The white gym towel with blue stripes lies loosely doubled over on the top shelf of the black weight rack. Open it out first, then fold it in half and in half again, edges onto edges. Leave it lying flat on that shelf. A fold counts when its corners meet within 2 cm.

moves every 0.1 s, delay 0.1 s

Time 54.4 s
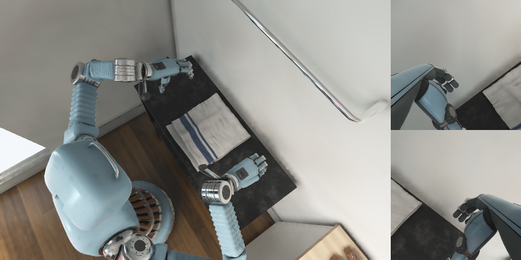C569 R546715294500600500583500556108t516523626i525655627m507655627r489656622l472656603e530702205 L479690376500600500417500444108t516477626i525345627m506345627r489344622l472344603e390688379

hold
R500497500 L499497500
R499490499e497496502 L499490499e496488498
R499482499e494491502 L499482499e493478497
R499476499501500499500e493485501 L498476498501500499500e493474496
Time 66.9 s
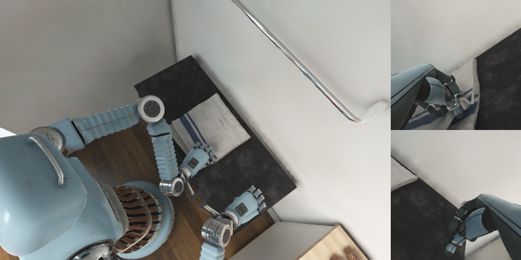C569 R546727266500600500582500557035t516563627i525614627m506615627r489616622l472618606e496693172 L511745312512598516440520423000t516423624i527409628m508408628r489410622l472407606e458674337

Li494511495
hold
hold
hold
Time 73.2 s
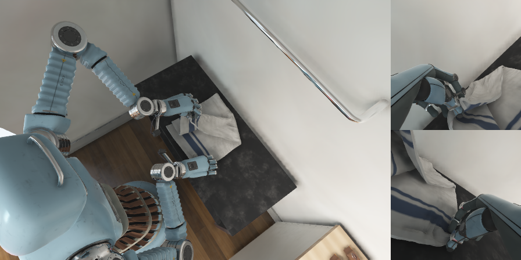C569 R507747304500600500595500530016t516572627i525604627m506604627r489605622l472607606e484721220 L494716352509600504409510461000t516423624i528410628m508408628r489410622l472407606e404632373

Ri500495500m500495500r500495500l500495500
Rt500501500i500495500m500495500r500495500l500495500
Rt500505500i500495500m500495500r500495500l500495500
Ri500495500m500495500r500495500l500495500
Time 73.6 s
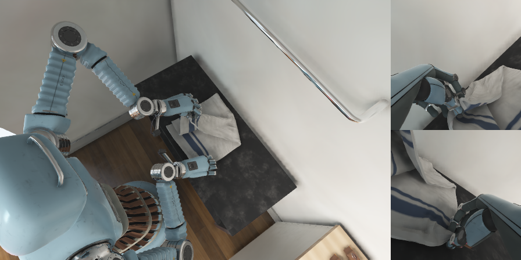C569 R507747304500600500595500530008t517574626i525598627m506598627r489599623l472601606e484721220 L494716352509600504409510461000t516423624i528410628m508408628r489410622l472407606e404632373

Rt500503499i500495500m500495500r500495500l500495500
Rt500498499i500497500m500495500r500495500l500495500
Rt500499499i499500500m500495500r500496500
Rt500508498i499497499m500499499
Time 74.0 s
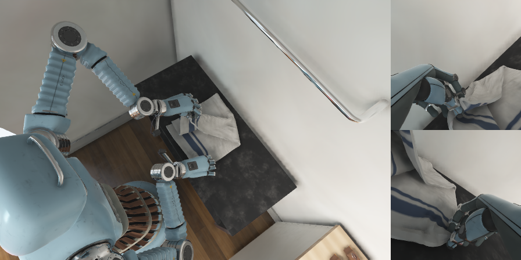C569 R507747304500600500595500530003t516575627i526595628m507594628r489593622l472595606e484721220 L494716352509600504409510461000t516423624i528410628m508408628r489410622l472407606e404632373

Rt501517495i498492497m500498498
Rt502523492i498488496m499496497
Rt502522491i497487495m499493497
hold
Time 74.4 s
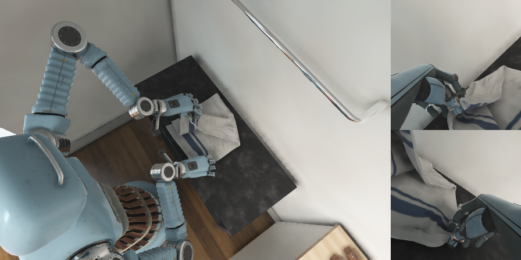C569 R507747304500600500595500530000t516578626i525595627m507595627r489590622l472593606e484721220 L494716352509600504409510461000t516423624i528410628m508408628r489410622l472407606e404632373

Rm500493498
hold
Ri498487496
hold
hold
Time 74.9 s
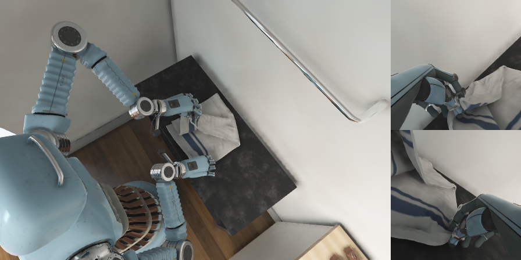C569 R507747304500600500595500530000t515580625i525595627m507595627r489590622l472593606e484721220 L494716352509600504409510461000t516423624i528410628m508408628r489410622l472407606e404632373

hold
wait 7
R502494498500499500500 L500497502
R505485497500498499500 L500493504500501499500
R510473495500496498500 L499488507
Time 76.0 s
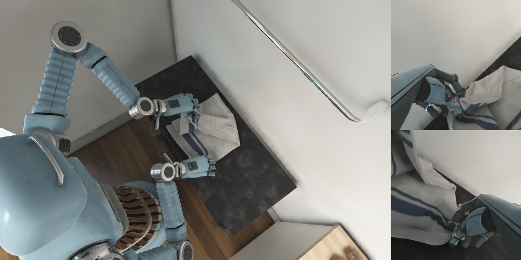C569 R507746304500600500595500531000t516580625i526595627m507595627r489590622l472593606e485721219 L494715353509600503409510461000t516423624i528410628m508408628r489410622l472407606e403632372

R514463494501494497500e521487493 L499485510501502499500
R516457492501492497500e524483491 L500482512501502498500
R517455491501492497500e523483491 L500481513501502498500
R517455491502493496500e522483492 L499481513501502498500
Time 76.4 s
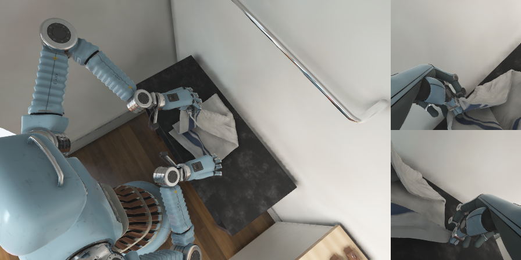C569 R512734302504600501593496537000t516580625i526595627m507595627r489590622l472593606e492716217 L494710356511599504408512463000t516423624i528410628m508408628r489410622l472407606e397629372

R517455492502492496500e521481492 L500481512500502498500
R517455492501492496500e520480491 L500481513500502498500
R519456492502492496500t502519493e519479490 L500481514501502498500
R521457493502492496500e519478487 L501481515502502497500
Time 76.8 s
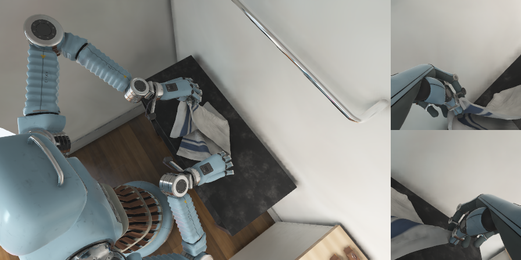C569 R521711298509599505586490549000t516580625i526595627m507595627r489590622l472593606e502707213 L494701362515599504407515466000t516423624i528410628m508408628r489410622l472407606e390625371

R524459493503491496500e517478485 L503481516501502497500
R527460493504491496500e514479481 L504482518501502497500
R530463494504491495500 L505482520502503496500
R533465496504490494500 L507482522502503494500
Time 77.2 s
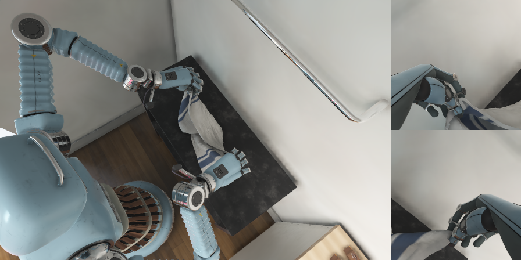C569 R532693295514598511578483560000t516580624i526595627m507595627r489590622l472593606e509698207 L495693370519598506407520469000t516423624i528410628m508408628r489410622l472407606e385623370

R537469497505490495500 L509484524501502494500
R541475498506489495500 L511486526502502494500
R544481499506489494500 L513487527502503493500
R546486500506489494500 L514489527502503492500
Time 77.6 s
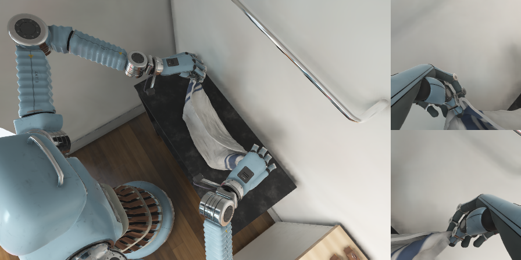C569 R548679295519596520566473570000t516580624i526595628m507595627r489590622l472593606e512690198 L500686381527596508408528474000t516422624i528410628m508408628r489410622l472407606e383624370

R546490502507490495500 L515490528502502492500
R547492502508490495500 L515491528502502492500
R546494502507490495500 L515491527502503492500
R540494501506492496500 L512492523501502493500
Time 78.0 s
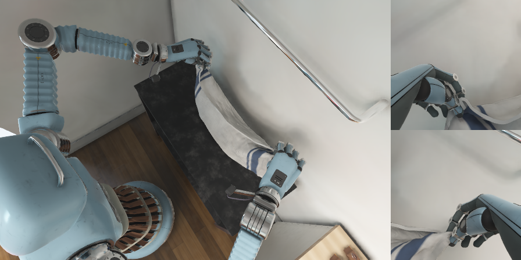C569 R568673297521592532551461577000t516580624i526595628m507595627r489590622l472593606e514686195 L507681393538592509410539479000t516422624i528410628m508408628r489410622l472407606e385631372

R531496501505494497500 L509494518501501494500
R521498501504496498500 L506495512501501495500
R512499501 L503498508
R505500500501500499500 L501498504
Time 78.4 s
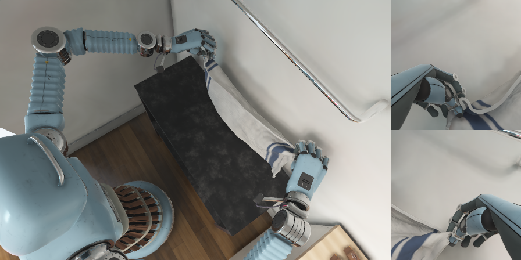C569 R582671298521588541541453579000t516581624i526595628m507595627r489590622l472593606e516683199 L511679401546588509413547482000t516422624i528410628m508408629r489410622l472407606e387640374

hold
hold
hold
hold
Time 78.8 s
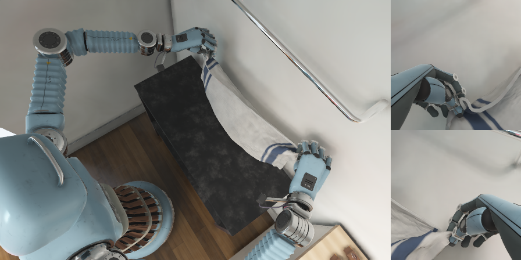C569 R584671298522588542540452578000t516581624i526595628m507595627r489590622l472593606e516683199 L512678402547588509414548482000t516422624i528410628m508408629r489410622l472407606e387641374

hold
hold
hold
hold
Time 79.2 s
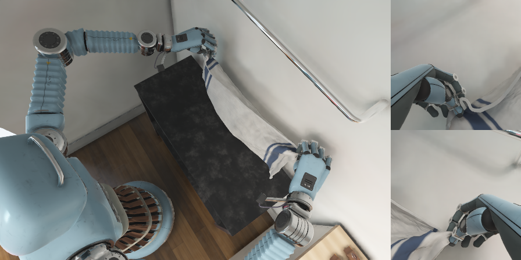C569 R584671298522588542540452578000t516581624i526595628m507595627r489590622l472593606e516683199 L512678402547588509414548482000t516422624i528410628m508408629r489410622l472407606e387641374

R500499500
hold
hold
hold
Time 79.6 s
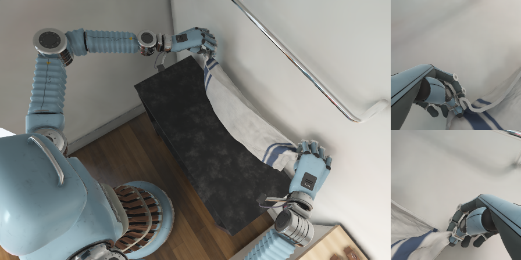C569 R584671298522588542540452578000t516581624i526595628m507595627r489590622l472593606e516683199 L512678402547588509414548482000t516422624i528410628m508408629r489410622l472407606e387641374

hold
hold
hold
hold
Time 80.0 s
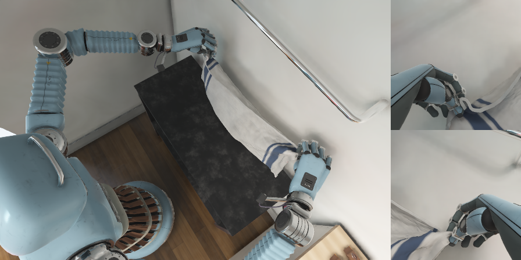C569 R584671298522588542540452578000t516581624i526595628m507595627r489590622l472593606e516683199 L512678402547588509414548482000t516422624i528410628m508408629r489410622l472407606e387641374

hold
hold
hold
hold
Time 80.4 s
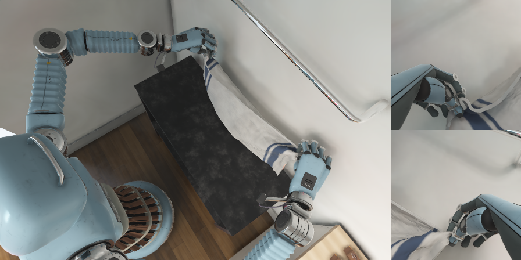C569 R584671298522588542540452578000t516581624i526595628m507595627r489590622l472593606e516683199 L512678402547588509414548482000t516422624i528410628m508408629r489410622l472407606e387641374

hold
hold
hold
hold
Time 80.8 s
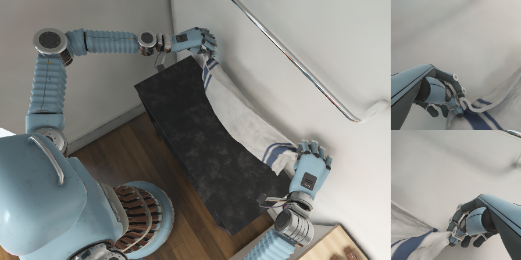C569 R584671298522588542540452578000t516581624i526595628m507595627r489590622l472593606e516683199 L512678402547588509414548482000t516422624i528410628m508408629r489410622l472407606e387641374

hold
hold
hold
hold
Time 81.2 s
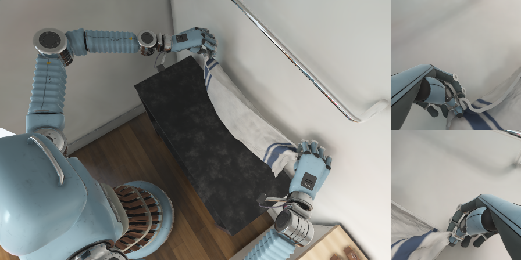C569 R584671298522588542540452578000t516581624i526595628m507595627r489590622l472593606e516683199 L512678402547588509414548482000t516422624i528410628m508408629r489410622l472407606e387641374

hold
hold
hold
hold
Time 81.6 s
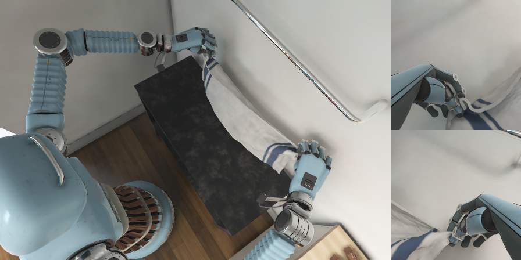C569 R584671298522588542540452578000t516581624i526595628m507595627r489590622l472593606e516683199 L512678402547588509414548482000t516422624i528410628m508408629r489410622l472407606e387641374

hold
hold
hold
hold
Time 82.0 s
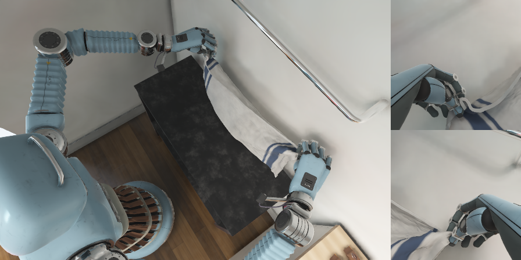C569 R584671298522588542540452578000t516581624i526595628m507595627r489590622l472593606e516683199 L512678402547588509414548482000t516422624i528410628m508408629r489410622l472407606e387641374

hold
hold
hold
hold
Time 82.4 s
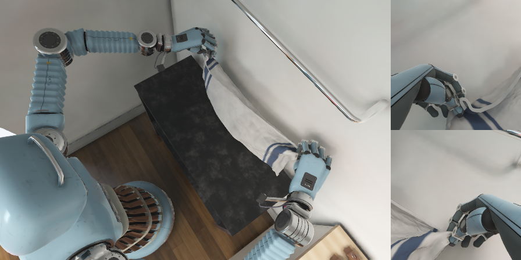C569 R584671298522588542540452578000t516581624i526595628m507595627r489590622l472593606e516683199 L512678402547588509414548482000t516422624i528410628m508408629r489410622l472407606e387641374

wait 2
R500497500500499500500 L500497500
R500494500 L500493500
R500490499 L500488500
R500487499 L499485500501500500500
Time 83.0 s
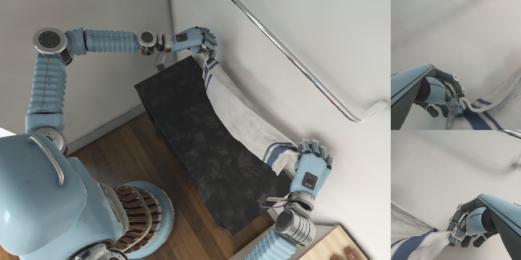C569 R584670298522588542540452579000t516581624i526595628m507595627r489590622l472593606e517682200 L512677402547588509414548482000t516422624i528410628m508408629r489410622l472407606e388640374

R501487499 L499484501
R501489500 L499487501
R500492500 L500491501
R500495499 L500494500
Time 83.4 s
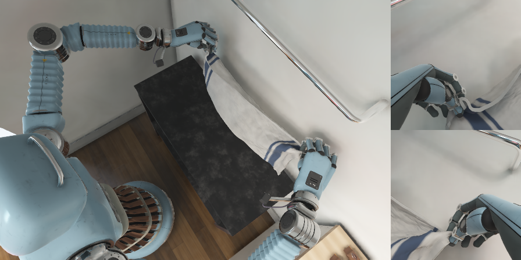C569 R584665298522588542540452579000t516581624i526595628m507595627r489590622l472593606e518680201 L512671403547588510414548482000t516422624i528410628m508408629r489410622l472407606e388635373

R500497499
hold
hold
hold
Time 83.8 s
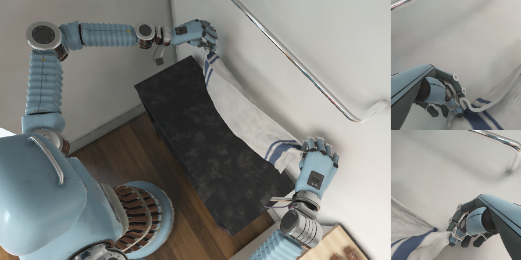C569 R584663298522588542540452579000t516581624i526595628m507595627r489590622l472593606e518679201 L512670403547588510414548482000t516422624i528410628m508408629r489410622l472407606e388633373

hold
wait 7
R500501500500497501500 L500501500500502500500
R500504500499494501500 L500503500500504501500
R501508500497490501500 L500507501500506502500
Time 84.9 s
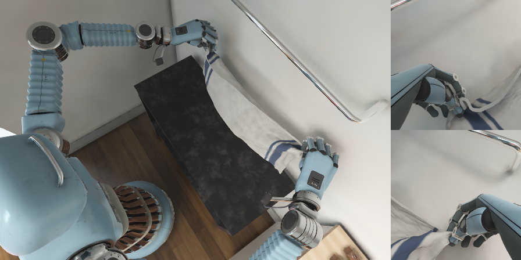C569 R584664298520588543539453579000t516581624i526595628m507595627r489590622l472593606e519679201 L512670403547588509414548483000t516422624i528410628m508408629r489410622l472407606e388634373

R502512500496486501500 L501509501499508503500
R502513500496484501500 L501512501499509504500e509508502
R502513501496483501500 L501513501500510505500
R501513500496483501500 L500513501500510505500
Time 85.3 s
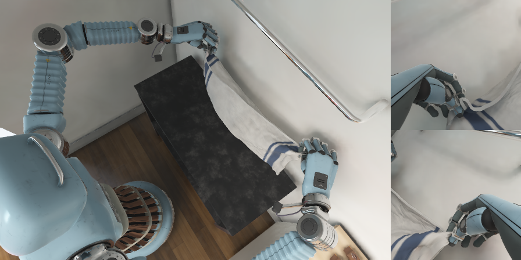C569 R585669298511590541523457587000t517581624i526595628m507595627r489590622l472593606e521676206 L512674403544590504410544493000t517422624i528410628m508408629r489410622l472407606e391637374

R499513499495483501500 L499512500500510505500
R496514497494484500500 L495513497500510505500
R491515494494484500500 L491514494500510506500
R482517488493484500500 L482516488501510507500
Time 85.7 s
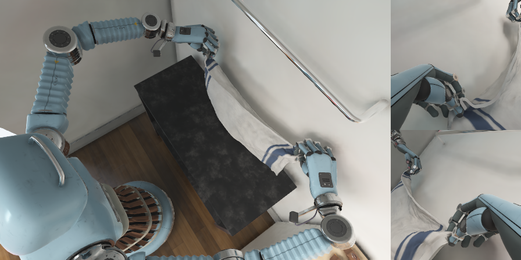C569 R584675298500593536500464593000t517581624i526595628m507595627r489590622l472593606e524669217 L511680402537593497407537507000t517422624i528410628m508408629r489410622l472407606e396639374

R474517483492485499500 L475517483502509507500
R470519480492486498500 L470519479502508507500
R468522479492488499500 L468521478501507507500
R469528480493490499500 L469526478501506507500
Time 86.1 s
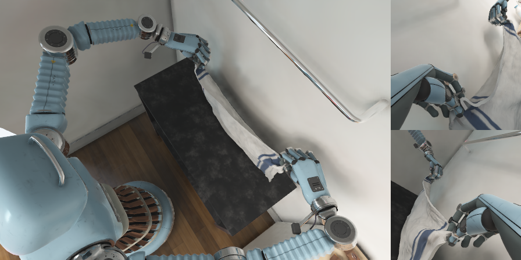C569 R573683291495596526478473594000t517581624i526595628m507594627r489590622l472593606e524668217 L501688395526596495406527520000t517422624i528410628m508408629r489410622l472407606e391638374

R471533481494492499500 L471530480502505506500
R474536483495493499500 L474533481501505505500
R476538485495494499500e488520479 L475534483501504505500
R477539486495495499500e486519479 L476535484501503505500
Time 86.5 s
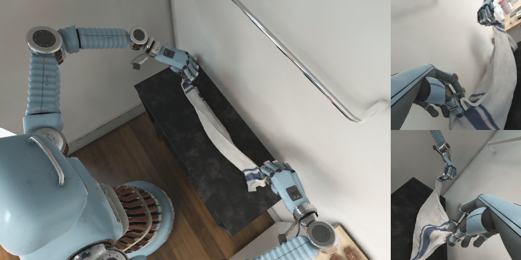C569 R562695283494598517466482592000t517581624i526595628m507594627r489590622l472593606e520679207 L490699387518598496406519527000t516422624i528410628m508408629r489410622l472407606e383638373

R478540486496496499500e486519482 L476535484501503504500
R479540487496496499500 L477537483501503504500
R479540487496495499500 L478537484501503504500
R479540487496496499500 L478537484502503504500
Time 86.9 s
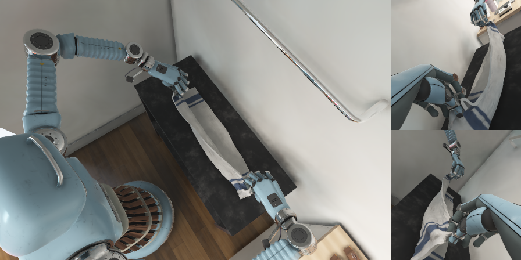C569 R552714276496599510459489590000t517581624i526595628m507594627r489590622l472593606e514687198 L478717379511599497406511532000t516422624i528410628m508408629r489410622l472407606e378641373

R479540487496496498500 L477536484502502504500
R479539487497496498500 L478535485501502504500
R480537488497496499500 L479534486501503504500
R484532490497496499500 L482529487501503503500
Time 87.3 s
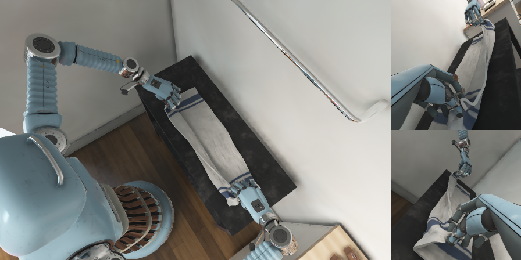C569 R543732270498600504453495588000t517581624i526595628m507594627r489590622l472593606e507695192 L468733372505600498407505536000t516422624i528410628m508408629r489410622l472407606e375645372

R487525491497497499500 L486523489501502503500
R491517494498498499500 L490515493
R495510497 L494509496
R497504498 L497504499
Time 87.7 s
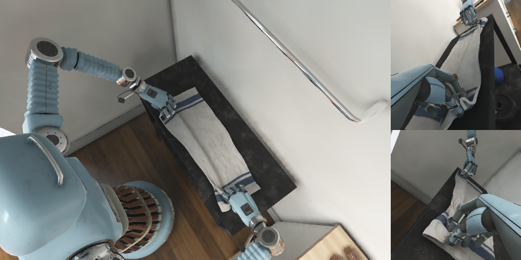C569 R537744266500600501449499586000t517581624i526595628m507594627r489590622l472593606e503699190 L461744367501600499408501538000t516422624i528410628m508408629r489410622l472407606e374649372

R499501499
L500500500501500501500
hold
hold
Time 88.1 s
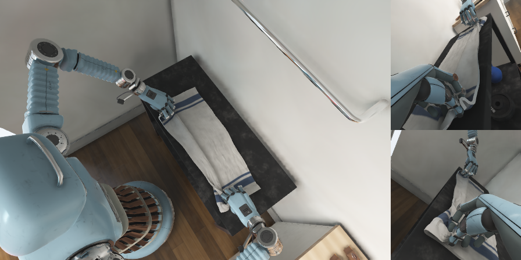C569 R536745265500600500449499586000t517581624i526595628m507594627r489590622l472593606e502699189 L461745367501600500408501538000t516422624i528410628m508408629r489410622l472407606e374650372

R497497498 L498498499
R493494495 L497497498
R487490491 L495495497
R481488488 L493495496499501500500
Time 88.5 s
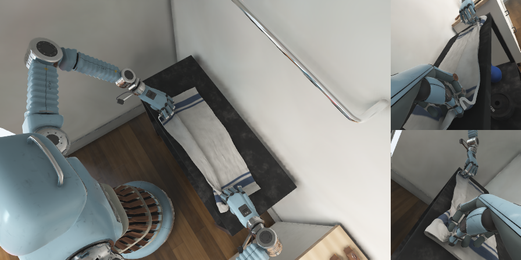C569 R536744265500600500449499586000t517581624i526595628m507594627r489590622l472593606e502699188 L460745367500600500408500538000t516422624i528410628m508408629r489410622l472407606e374649372

R477490485499500500500 L491496495
R476495484 L491497494
R476503484 L492500495
R478509486 L493502495
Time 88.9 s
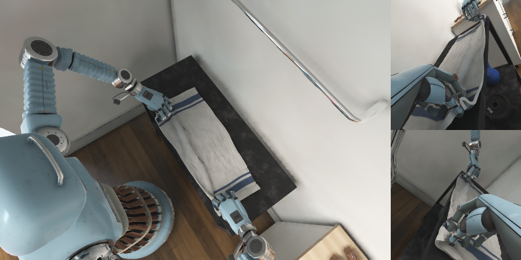C569 R526740258500600499449501586000t517581624i526595628m507594627r489590622l472593606e496699178 L457743365500600499408501539000t516422624i528410628m508408629r489410622l472407606e371647371

R481510488 L494503497
R485508491 L495503497
R490506494 L497502498
R494504496 L498501499
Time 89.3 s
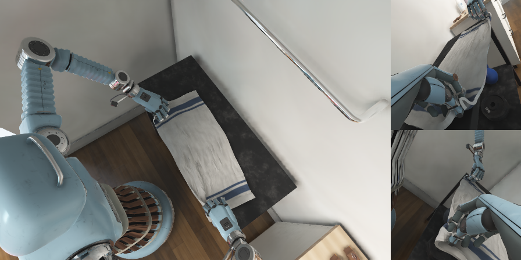C569 R518743253500600500449500586000t517581624i526595628m507594627r489590622l472593606e489700171 L454744363500600499408501539000t516422624i528410628m508408629r489410622l472407606e369647371

R497502498
hold
hold
hold
R503493501501501500500 L502494501
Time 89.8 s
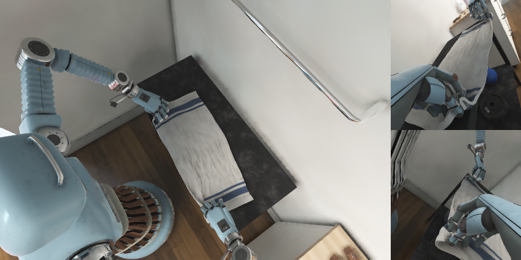C569 R516745252500600500449500586000t517581624i526595628m507594627r489590622l472593606e487700170 L454744363500600499408501539000t516422624i528410628m508408629r489410622l472407606e369647371

R506485503501502501500 L504486503500499499500
R511473506502504501500 L507475505499499497500
R515463508504505502500 L511465508498498496500
R517457510505506502500 L513459510498498496500
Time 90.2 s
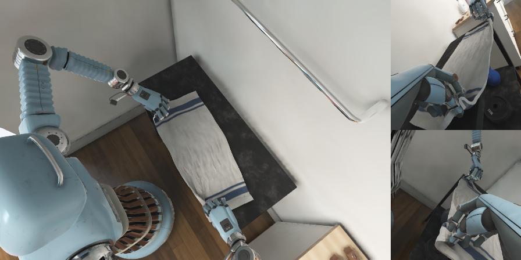C569 R519738253499600502452498588000t517581624i526595628m507594627r489590622l472593606e489698170 L456738364503600499408503538000t516422624i528410628m508408629r489410622l472407606e368644370

R518455511505506502500e515486502 L514458510498498496500
R519455511505507502500 L514458510498498495500
R519456511505507502500 L514457510498498495500
R520456511505507502500 L515457511499498495500
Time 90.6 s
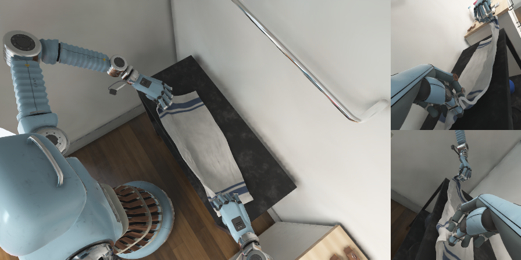C569 R526719259496600509461490592000t517581624i526595628m507594627r489590622l472593606e496693171 L462720368509599496407510535000t516422624i528410628m508408629r489410622l472407606e366637368

R521457512505507502500 L517459512498498495500
R522458514505507501500 L518460513498498495500
R524460515506508501500 L519461514498498495500
R526461515506508501500 L521462514498497494500
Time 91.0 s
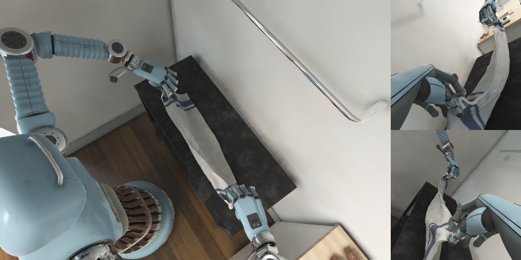C569 R536700265495598517471482594000t517581624i526595628m507595627r489590622l472593606e503688176 L469702374517598494407518532000t516422624i528410628m508408629r489410622l472407606e365633367

R527462516506508501500 L522464515498497494500
R529464518506508501500 L524465517499498494500
R530467519506508501500 L525467517499498494500
R532470521506508500500 L527469518498497494500
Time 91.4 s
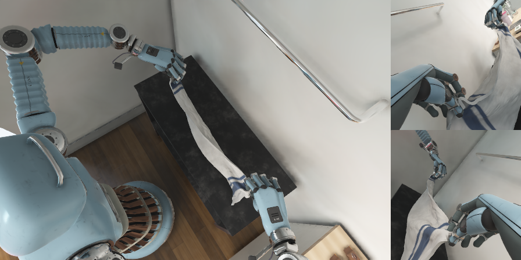C569 R547683273495596526483473595000t516581624i526595628m507595627r489590622l472593606e510682183 L479686381525596492408526528000t516422624i528410628m508408629r489410622l472407606e369633369

R534472522506508500500 L528472520498498494500
R536477524505507500500 L531477522499498495500
R538483525504506499500 L533483522500498496500
R539491526503504499500 L534491523500499497500
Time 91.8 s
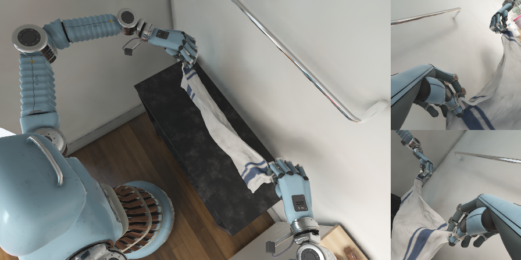C569 R560672281497594534493466594000t516581624i526595628m507595627r489590622l472593606e518676195 L490674388532594491409534524000t516422624i528410628m508408629r489410622l472407606e379635372

R539498525 L534498523500499498500
R534503522 L530502520
R526503518 L524502516
R518502511 L515501510
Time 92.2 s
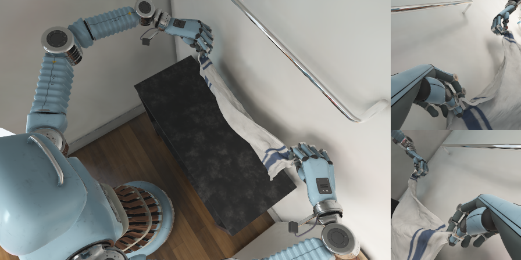C569 R579669294498593537497463593000t516581624i526595628m507595627r489590622l472593606e524668212 L507672399535593490410537523000t516422624i528410628m508408629r489410622l472407606e397640374

R510502507 L508500506
R504501503 L503500503
hold
R500500499
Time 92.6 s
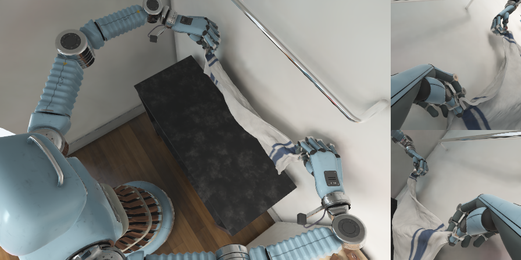C569 R584669298498593537497463593000t516581624i526595628m507595627r489590622l472593606e525662220 L512672403536593491410537523000t516422624i528410628m508408629r489410622l472407606e404642374

hold
hold
hold
hold
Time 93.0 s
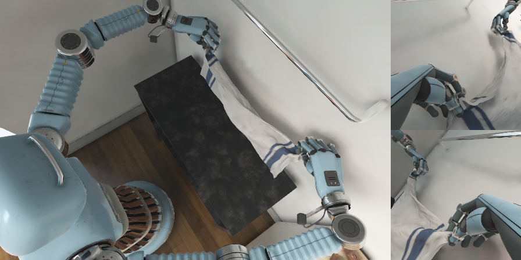C569 R584669298499593537497463593000t516581624i526595628m507595627r489590622l472593606e525662220 L512672403536593491410537523000t516422624i528410628m508408629r489410622l472407606e404642374

hold
hold
hold
hold
